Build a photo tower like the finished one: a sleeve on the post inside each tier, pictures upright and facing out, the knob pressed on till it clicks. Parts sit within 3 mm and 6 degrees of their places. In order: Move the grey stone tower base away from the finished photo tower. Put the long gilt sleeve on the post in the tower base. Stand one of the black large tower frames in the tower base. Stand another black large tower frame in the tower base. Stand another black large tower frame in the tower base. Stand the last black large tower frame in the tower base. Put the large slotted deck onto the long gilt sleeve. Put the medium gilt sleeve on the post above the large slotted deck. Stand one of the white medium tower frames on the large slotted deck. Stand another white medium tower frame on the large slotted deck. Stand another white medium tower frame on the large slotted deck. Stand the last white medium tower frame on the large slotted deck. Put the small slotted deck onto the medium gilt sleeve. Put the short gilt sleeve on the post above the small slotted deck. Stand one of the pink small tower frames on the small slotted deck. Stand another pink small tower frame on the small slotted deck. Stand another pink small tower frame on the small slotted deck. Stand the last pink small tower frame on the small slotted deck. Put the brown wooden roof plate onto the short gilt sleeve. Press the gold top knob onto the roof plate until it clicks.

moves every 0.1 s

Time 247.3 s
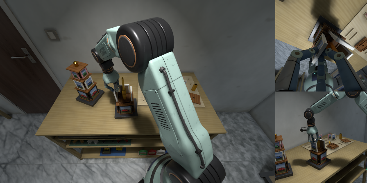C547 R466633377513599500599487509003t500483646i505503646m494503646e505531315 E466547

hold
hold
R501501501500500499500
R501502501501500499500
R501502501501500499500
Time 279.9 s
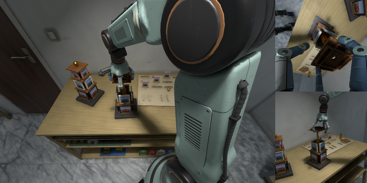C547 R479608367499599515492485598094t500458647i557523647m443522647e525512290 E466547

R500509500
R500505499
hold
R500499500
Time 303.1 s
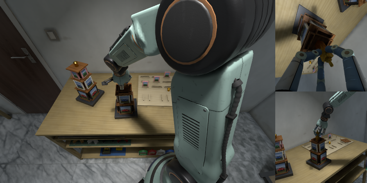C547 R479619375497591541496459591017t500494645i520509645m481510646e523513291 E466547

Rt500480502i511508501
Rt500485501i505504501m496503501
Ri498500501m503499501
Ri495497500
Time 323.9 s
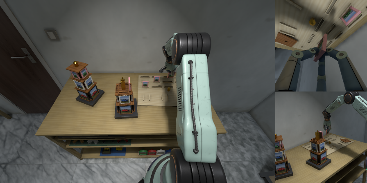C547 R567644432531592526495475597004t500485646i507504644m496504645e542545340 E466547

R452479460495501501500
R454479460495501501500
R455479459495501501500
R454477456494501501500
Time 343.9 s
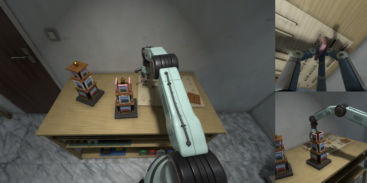C547 R518664440501600510503490599004t500485646i507505644m495505645e528572353 E466547

hold
R499492499500499500500
R497483497499496500500
R489474491499490499500
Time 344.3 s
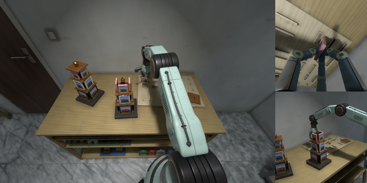C547 R517660439501600509501491600004t500485646i507505644m495505645e528570352 E466547

R481469485499483498500
R476467480499474497500m514486488
R476470479499468497500
R479475481499466497500
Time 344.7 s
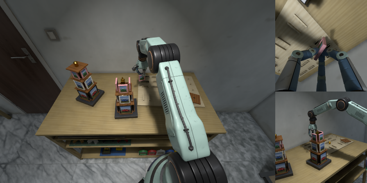C547 R508647432501600509465492593004t500485646i507505644m495505645e524557345 E466547

R484479484498466497500
R486481486498466497500
R488482488499465497500
R490484488499465497500
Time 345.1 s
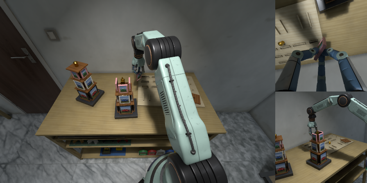C547 R502638425502600508423496563004t500485646i507505644m495505645e521549340 E466547

R491484489498465497500m513486489
R492485489498465497500
R492484489498464498500
R493485489499465498500
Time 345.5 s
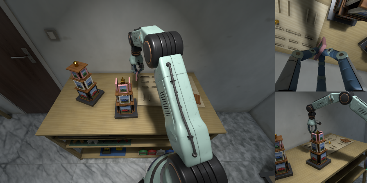C547 R498631420502600506401501515004t500485646i506505644m495505645e520544336 E466547

R493486489499466498500
R492485489499465498500
R493486489499465498500
R493485488499465498500t501517491m512485489
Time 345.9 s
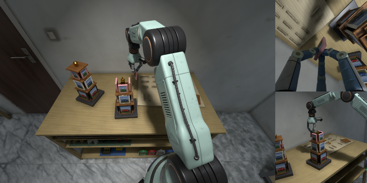C547 R495626416501600506405503468004t500485646i506505644m495505645e519539331 E466547

R492485486498466498500
R491485485498465499500m517489487
R490485484499465499500
R489484481499465499500
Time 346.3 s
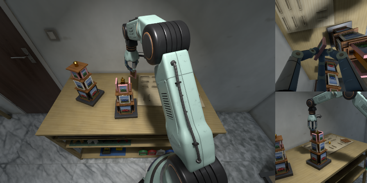C547 R491618409501600504439504421004t500485646i507505644m495505645e519535326 E466547

R487484477499465499500
R483483473499466499500
R480483469499468499500
R478487467499475500500
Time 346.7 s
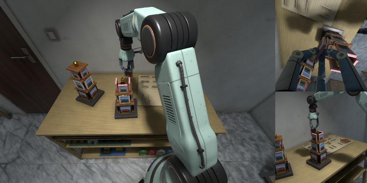C547 R485612399500600503480503402004t500485646i507505644m495505645e518528318 E466547

R480493469499482500500
R487502480499489500500
R493510490499495500500
R497510497499498500500
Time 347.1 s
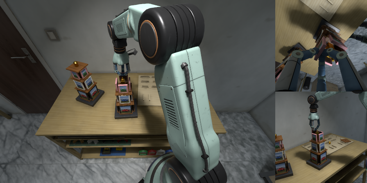C547 R478611388500600502504502400004t500485646i507505644m495505645e517524312 E466547

R499506499
hold
Rm516487488
hold
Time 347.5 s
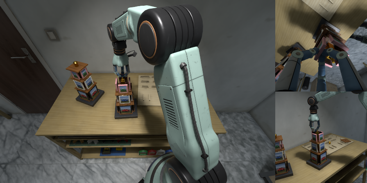C547 R478613388500600502505502400004t500485646i507505644m495505645e516525312 E466547

hold
R500502502499500500500
R500504502498500499500
R500506502
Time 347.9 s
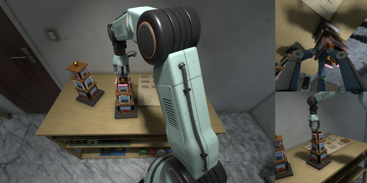C547 R478614388500600500505500400004t500485646i506505644m495505645e516526314 E466547

R500506501499500500500
R500505498498499500500
R500503497497499500500
hold
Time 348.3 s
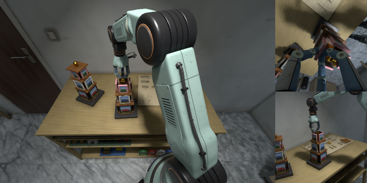C547 R478616388501600497506497400004t500485646i506505644m495505645e515527315 E466547

R500500500499500500500
hold
R500500499
hold
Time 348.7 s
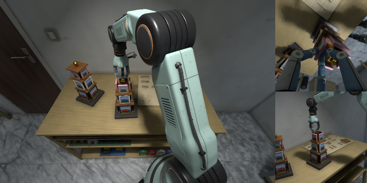C547 R478616387501600496506496400004t500485646i506505644m495505645e515527315 E466547

hold
R500501499t500513494i489493493m512490491
Rt500504498i496498498m504496497
Rt500499500i501500500m499500500
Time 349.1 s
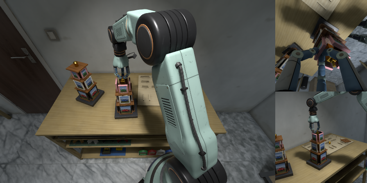C547 R478616387501600496506496400005t500484647i507505644m495505646e515527315 E466547

Rt500497500i503501500m497502500
Rt500497500i503502500m497502500
hold
hold
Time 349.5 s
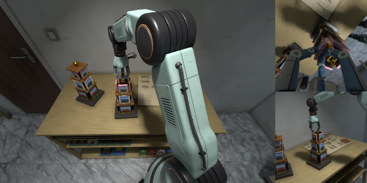C547 R478616387501600496506496400012t500481647i510507644m492507646e515527315 E466547

Rt500501500i503501501m494502501
Rt500501500i504501502m494502501
Ri505501502m494502501
hold
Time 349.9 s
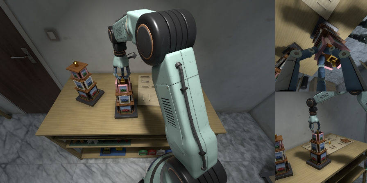C547 R478616387501600496506496400018t500482647i514508646m486509647e515527315 E466547

Rm498500500
hold
R500499500i501501500m499500500
R500492500
R501483500
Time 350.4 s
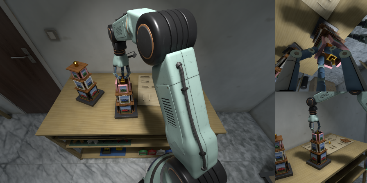C547 R478614387501600496506496400020t500482647i515509646m485509647e515527315 E466547

R505476500500501500500
R512476501500502500500
R529486504500504500500
R547498507500506500500
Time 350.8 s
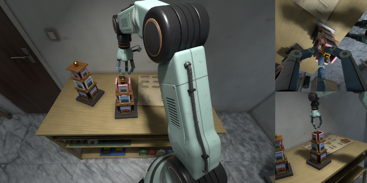C547 R487606388500600496501496400020t500482647i516509646m484509647e519524313 E466547

R558509509500509500500
R560516509501512500500
R561522508501516500500
R560524508501519500500
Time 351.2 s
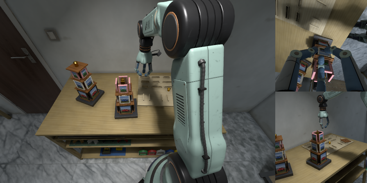C547 R513614392499600497481497402020t500482647i516509646m484509647e529522313 E466547

R559526509501524500500
R558527508500527500500
R557528508500530500500
R557530508501533500500
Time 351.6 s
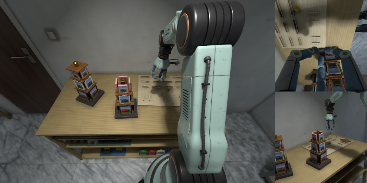C547 R539626396497600499441497419020t500482647i516509646m484509647e537524318 E466547

R556531507500535501500
R555530506500535501500t500494500i505503500m495503500
R554530506500534501500t500482500i515509500m484509500
R554531506500534501500t500471500i525514501m475514500
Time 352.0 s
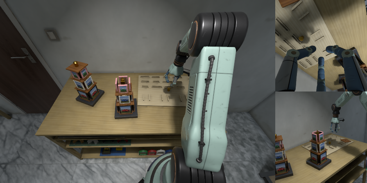C547 R560638398494600500411495454031t500476647i520512646m480512647e548530325 E466547

R555532505499532502500t500464500i532518501m468518500
R556532504499529502500t500462500i535520500m466520500
R557531503500525501500t500472499i526515499m474515499
R557529503500521501500
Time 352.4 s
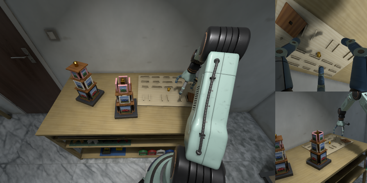C547 R587653401492600502400492501122t500430647i559534647m441534647e562540333 E466547

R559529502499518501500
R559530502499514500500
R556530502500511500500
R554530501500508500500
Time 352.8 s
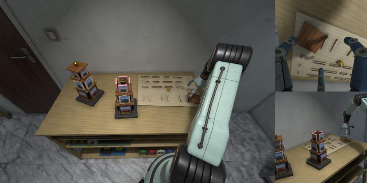C547 R613666401490599502403490522129t500427646i563536647m437536646e578554338 E466547

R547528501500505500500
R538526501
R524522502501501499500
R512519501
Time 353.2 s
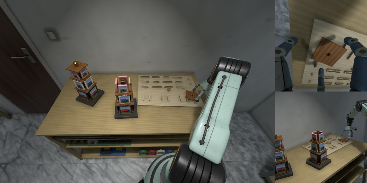C547 R627677402490599503404490525129t500427646i563536647m437536646e588569340 E466547

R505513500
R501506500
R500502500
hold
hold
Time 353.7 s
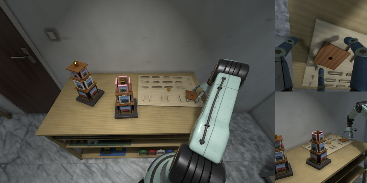C547 R628680402491600503404490525129t500427646i563536647m437536646e590572340 E466547

R498496503
R496492507499499500500
R493492513499496501500
R490496518498495501500
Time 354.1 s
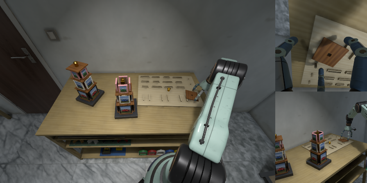C547 R626677405490599502403490523129t500427646i563536647m437536646e588573341 E466547

R491502515
R496508507500499500500
R499507502
R500504500
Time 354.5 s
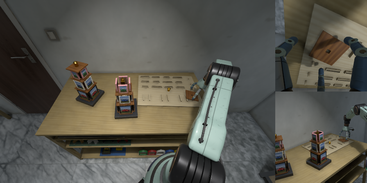C547 R624679409490599500403490520129t500427646i563536647m437536646e587578343 E466547

R500502500
hold
hold
R500500500
R500501500
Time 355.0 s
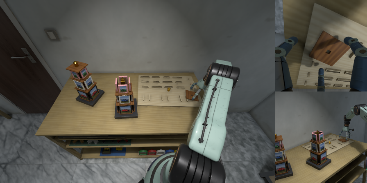C547 R624680409490599501403490520129t500427646i563536647m437536646e587578344 E466547

R500507500
R500513500
R500516500
R500515500
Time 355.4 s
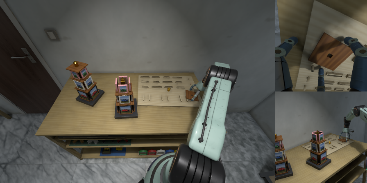C547 R624685409490599500403490520129t500427646i563536647m437536646e588581344 E466547

R500510500
hold
hold
Rt500507500i496498500m505497500
hold
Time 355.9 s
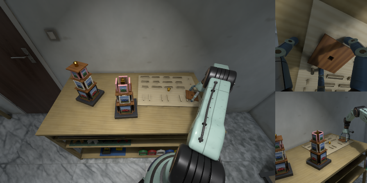C547 R624687409490599501403490520124t500430646i561535647m439535646e588583344 E466547

Ri496498500
Ri496498500m505497500
Ri496497500m505497500
Rt500501500i496497500m505497500
Rt500503500i500501500m501500500
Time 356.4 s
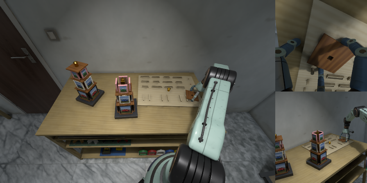C547 R624687409490599501403490520114t500434646i557532646m444532646e588583344 E466547

Rt500504500i500501500m500501500
Rt500504500
Rt500503500
Rt500503500
hold
Rt500499500
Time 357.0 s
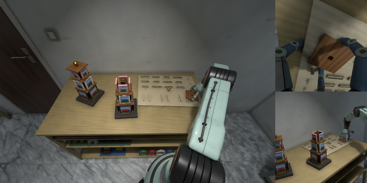C547 R624687409490599501403490520112t500440646i558533646m443532646e588583344 E466547

Rt500500501i494497501m506497501
Rt500504501i489494501m512493501
Rt500510501i483491501m517490501
Ri483492501m517491501
R500501500499500500500
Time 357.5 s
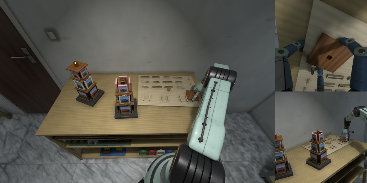C547 R624687409490599501403490520104t500444647i556528647m445528647e588583344 E466547

R500501500i484496501
Ri484497501m517496501
Ri483498500m517496500
R499499500
R499496500
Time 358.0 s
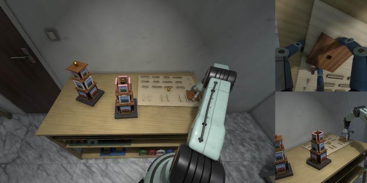C547 R624687409490599500403490520103t500445648i556527647m445527647e588583344 E466547

R499490500i483499500m518496500
R499486500m519497500
R500484500i485496501m517495501
R500486500
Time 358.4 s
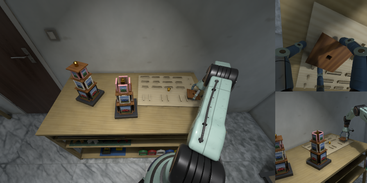C547 R624682409490599500403490520100t500449648i556528647m445527647e588580344 E466547

R500491500
R500494500m516496500
hold
hold
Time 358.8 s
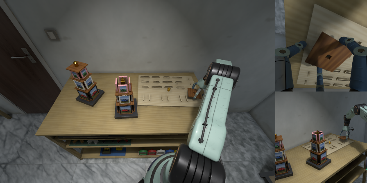C547 R624678409490599500403490520099t500449647i557526647m446525647e587578343 E466547

hold
hold
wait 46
R499493500
R495486499
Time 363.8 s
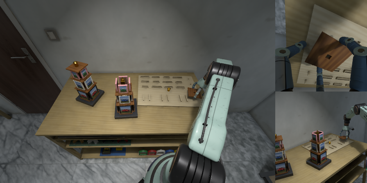C547 R623677409490599500403490520099t500449647i557526647m446525647e587577343 E466547

R484480497
R472474496
R463472496
R458471495500499500500
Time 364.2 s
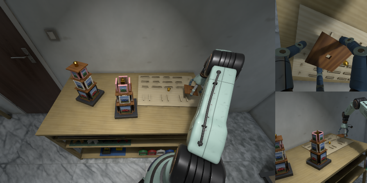C547 R610666407490600500403490520099t500449647i557526647m446525647e580563341 E466547

R456473494500498499500
R455473494
R455473495500498500500
R456474496500497500500
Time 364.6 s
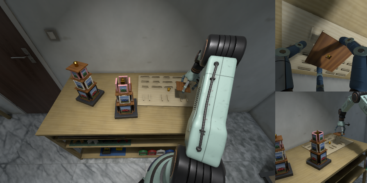C547 R591654405492600501402492517099t500449647i557526647m446525647e567547337 E466547

R456474496500497500500
R455474497500497500500
R454474497500496499500
R454474497500495499500
